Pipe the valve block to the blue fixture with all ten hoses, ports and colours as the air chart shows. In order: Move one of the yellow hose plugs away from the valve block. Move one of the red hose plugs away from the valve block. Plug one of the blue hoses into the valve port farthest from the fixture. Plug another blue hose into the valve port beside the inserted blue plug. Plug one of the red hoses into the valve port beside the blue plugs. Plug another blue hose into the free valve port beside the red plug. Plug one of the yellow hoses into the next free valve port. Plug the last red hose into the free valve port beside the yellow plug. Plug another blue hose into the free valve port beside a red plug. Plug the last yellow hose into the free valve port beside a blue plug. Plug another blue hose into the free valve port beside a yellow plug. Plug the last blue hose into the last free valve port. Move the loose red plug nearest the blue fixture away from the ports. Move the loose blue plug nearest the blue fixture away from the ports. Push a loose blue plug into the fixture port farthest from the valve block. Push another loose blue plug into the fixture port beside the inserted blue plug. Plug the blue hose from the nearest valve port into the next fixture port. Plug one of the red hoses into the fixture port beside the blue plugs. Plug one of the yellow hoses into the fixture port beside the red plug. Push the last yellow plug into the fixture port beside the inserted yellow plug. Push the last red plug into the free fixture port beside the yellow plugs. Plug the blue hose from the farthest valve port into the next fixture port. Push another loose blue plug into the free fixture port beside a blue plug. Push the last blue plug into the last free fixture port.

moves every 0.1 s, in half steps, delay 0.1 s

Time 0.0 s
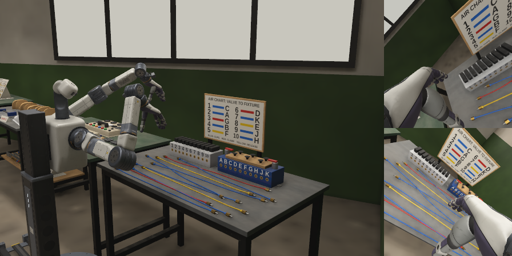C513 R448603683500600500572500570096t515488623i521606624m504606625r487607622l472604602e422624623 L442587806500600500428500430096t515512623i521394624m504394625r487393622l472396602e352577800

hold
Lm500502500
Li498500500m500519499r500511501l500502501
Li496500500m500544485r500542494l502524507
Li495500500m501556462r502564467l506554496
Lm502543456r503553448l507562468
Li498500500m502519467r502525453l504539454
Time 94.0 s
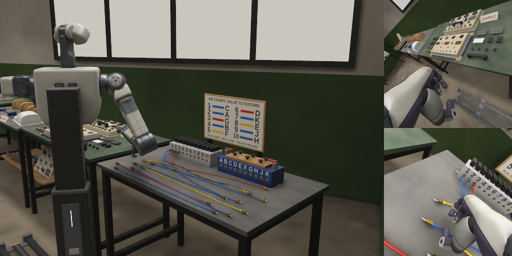C513 R416670774493599507564500577015t517526606i517569607m506543574r490540566l479539559e442622677 L268605791500600500516500401016t517475606i517432607m506456574r490460566l479461560e210552709

hold
hold
R486526513
R473550523
R471558523
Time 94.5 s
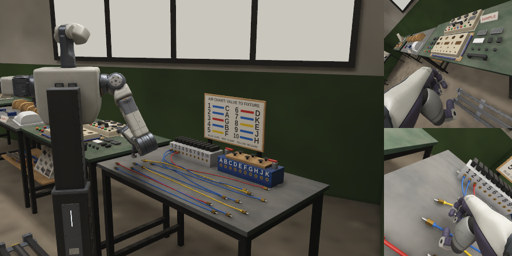C513 R415672775492599507564500577015t517526606i517569607m506543574r490540566l479539559e441623678 L268605791500600500516500401016t517475606i517432607m506456574r490460566l479461560e210551709

R481552515
R490544507
R498536501t501505500i501495500
R500520500
R500506500
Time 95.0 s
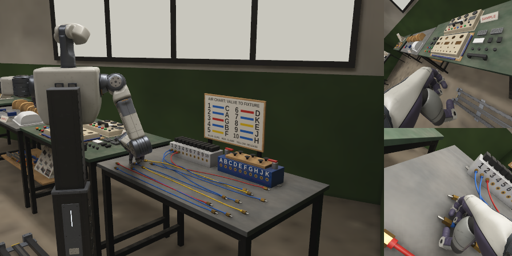C513 R410685779492599507564500577014t517526606i517568607m506543574r490540566l479539559e434627681 L268605791500600500516500401016t517475606i517432607m506456574r490460566l479461560e210552710

Ri500496501
Ri500496501
Rt500501501i500496501
Rt500503501i500495501
Ri500495500
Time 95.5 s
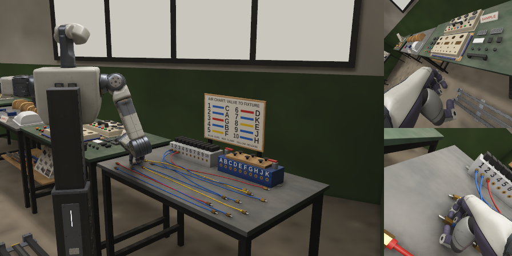C513 R411685779492599507564499577007t518531606i518562608m506543574r490540566l479539559e434627681 L268605791500600500516500401016t517475606i517432607m506456574r490460566l479461560e210552710

Rt500499500i500499500
Rt501510495i502491494m500500499r500500499l500500499
Rt502520489i504482488m500500497r500500497l500500497
Rt504527484i506477483
Ri505479485m500500497r500500497
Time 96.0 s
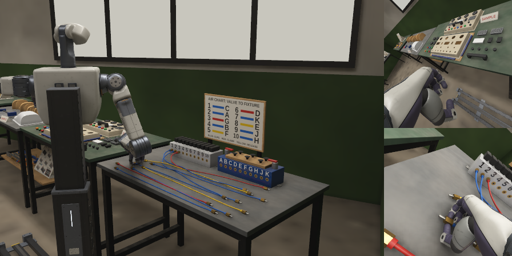C513 R410686779492599507564500577002t518533605i519558606m506543573r490540565l479539558e434627681 L268605791500600500516500401016t517475606i517432607m506456574r490460566l479461560e210552709

Rt504525485i505478486m500500497r500500497l501501498
Rm500500497l501501498
Rm500500497r500500497l501501498
Ri505477485m500500497r500500497l500500498
R502502501
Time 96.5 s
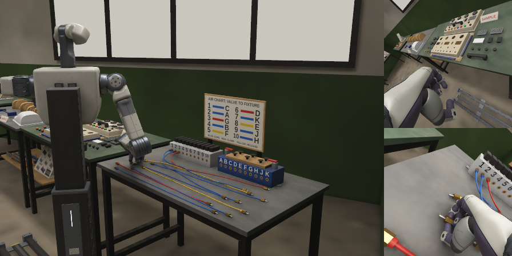C513 R410686779492599507564500577000t518535605i519558606m506543568r490540561l479540555e434627681 L267605791500600500516500401016t517475606i517432607m506456574r490460566l479461560e210551709

R502490501t503524483i505477484m500500497r500501497l500500498
R502474501499502502500e510496501
R500456500499512504500
R501446498500524508500m500501498r499501499l500501499
R508444502501536513500
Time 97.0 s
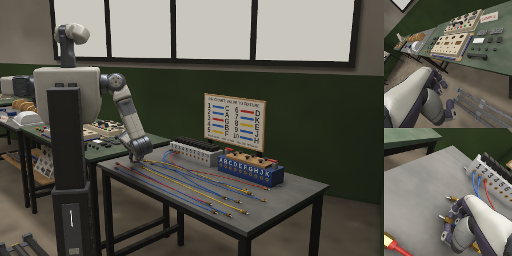C513 R411681779491599507567501574000t517535606i519558607m506543564r491541557l479540552e434627681 L268605791500600500516500401016t517475606i517432607m506456574r490460566l479461560e210552709

R519448505499544516500
R540468511497550518500m500501500r500501499l500501499e468514518
R562488516497552518500e476514524
R576498519497552518500e477514529
R578502518497554518500e491510533
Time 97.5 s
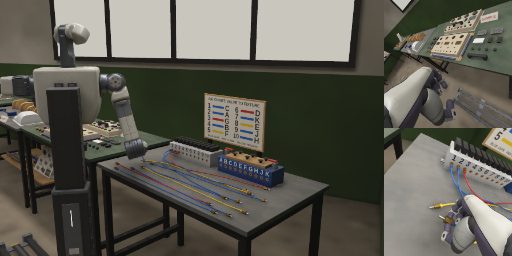C513 R418670781480597512590513542001t517535606i519558607m506545563r490542556l478542551e426630684 L267605791500600500516500401016t517475606i517432607m506456574r490460566l479461560e210551709

R578502518499554518500e504506538
R578502518499554518500e509504542
R576502517499552518500e501506546
R578502520498552516500e494506550
R578504518498554516500t505524482e492506556
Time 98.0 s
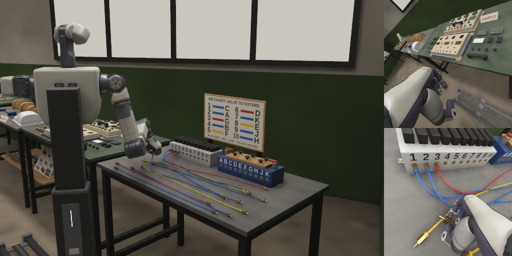C513 R439670786471593523595531494001t517535606i519558607m506545563r490543556l478542551e425632694 L268605791500600500516500401016t517475606i517432607m506456574r490460566l479461560e210551709

R578502518499554518500e496502559
R574502517499552518500e501498563
R574502519497552518500e506494566
R574506519498550516500e512492566
R571508522498546514500e516488563
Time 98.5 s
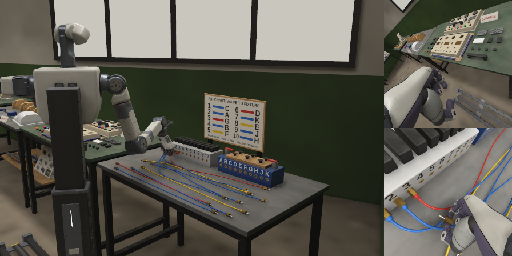C513 R459671792470588536575545451001t518535606i519558607m506545563r490543556l478542551e425632710 L268605791500600500516500401016t517475606i517432607m506456574r490460566l479461560e210551709

R559518527499530510500
R548526535
R538524536
R531514532498498499500
R519506520
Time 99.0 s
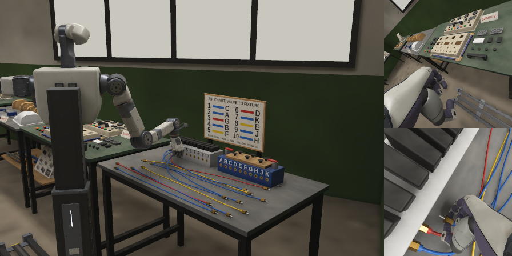C513 R474676800472586542558550436001t518535606i519558607m506545563r490543556l478542551e430628725 L268605791500600500516500401016t517475606i517432607m506456574r490460566l479461560e210552709

hold
hold
hold
R501498502
R507498506500502500500
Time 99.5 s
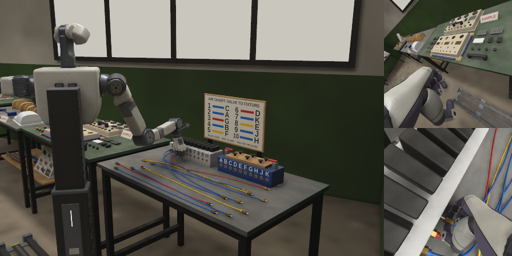C513 R476677802472587541558550436001t518535606i519558607m506545563r490543556l478542551e432627728 L268605791500600500516500401016t517475606i517432607m506456574r490460566l479461560e210552709

R508498509
R508500509
R508500509499502502500
R508498509
R506498508499502502500
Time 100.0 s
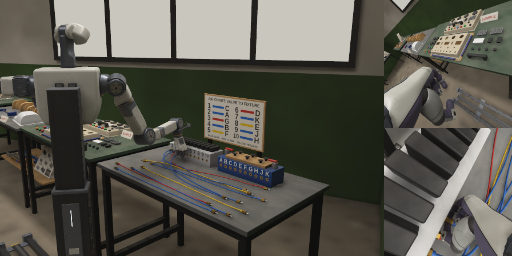C513 R478677804471587541557550435001t518535605i519558607m506545563r490543556l478542551e433625730 L268605791500600500516500401016t517475606i517432607m506456574r490460566l479461560e210552709

R505498505
hold
hold
R508498509517504513500
R511498512531506530500
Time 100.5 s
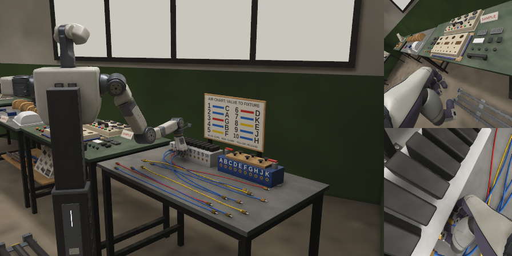C513 R478677804471586541556550434001t517535605i519558607m506545563r490543556l478542551e433625731 L267605791500600500516500401016t517475606i517432607m506456574r490460566l479461560e210552709

R515496513539508540500
R513496512531508536500
R511496512490506497500
R511496513456506465500
R513496514488504492500
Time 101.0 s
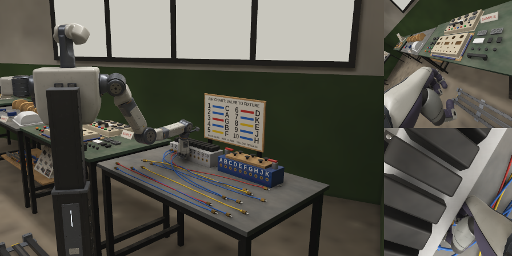C513 R479676806457570557539571442001t516536605i519558607m506545563r490543556l478542551e434624732 L267605790500600500516500401016t517475606i517432607m506456574r490460566l479461560e210552709

R513494512532502532500
R514494508510500507500
R514496508471496465500
R513498512492494483500
R512500510536496527500e514502481
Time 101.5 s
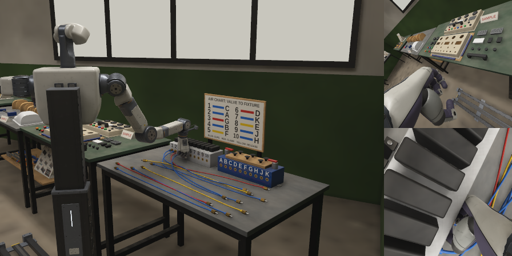C513 R480676807464579550543562434000t515537604i519559608m506545563r490543556l478542551e434623734 L268605790500600500516500401016t517475606i517432607m506456574r490460566l479461560e210552709

R511498505539498532500
hold
hold
R509498507
R509498507502498499500
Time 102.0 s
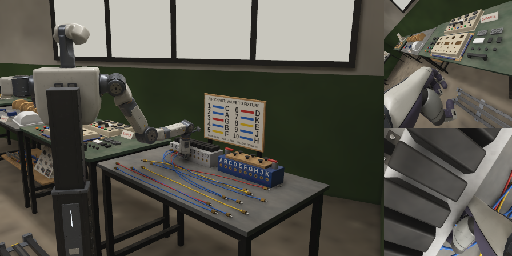C513 R480676808453563562535578448000t515537604i519559608m506545563r490543556l478542551e436624731 L267605790500600500516500401016t517475606i517432607m506456574r490460566l479461560e210552709

R506498502505496497500t508523484
R501500496505494495500
R498500493504494495500
R494500492503496497500
hold
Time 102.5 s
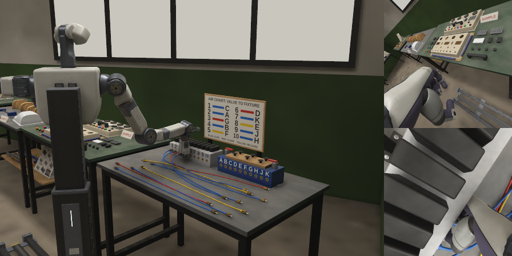C513 R480676807453562563539578451000t518536605i519558608m506545563r490543556l478542551e434625729 L268605791500600500516500401016t517475606i517432607m506456574r490460566l479461560e210552709

R496500493
hold
hold
R502500499494502498500
R509500505489504495500
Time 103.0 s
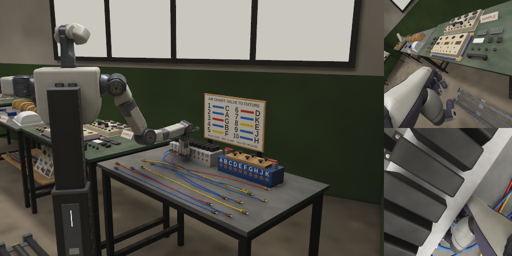C513 R479676807453562563540578452001t519536604i519558608m506545563r490543556l478542551e434626728 L268605791500600500516500401016t517475606i517432607m506456574r490460566l479461560e210552709

R510500507482504489500t504523485i505476482
R510498507480504484500
R506500502485500485500
R502500499495496488500t505518491i504480487
R501498496500494494500t502506497i501492496
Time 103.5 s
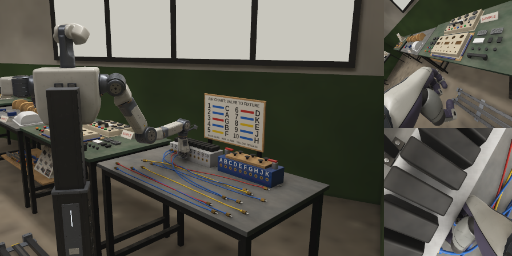C513 R480676807461574555545567442000t517537604i519559608m506545563r490543556l478542551e435624731 L267605791500600500516500401016t517475606i517432607m506456574r490460566l479461560e210552709

Rt500499500i500501500
Rt500497500i500503500
Rt500496499i500504499
Rt499489501i499509498m500499505r500500503l500498504
Rt500490502i499509498m500500506r500499503l500499503
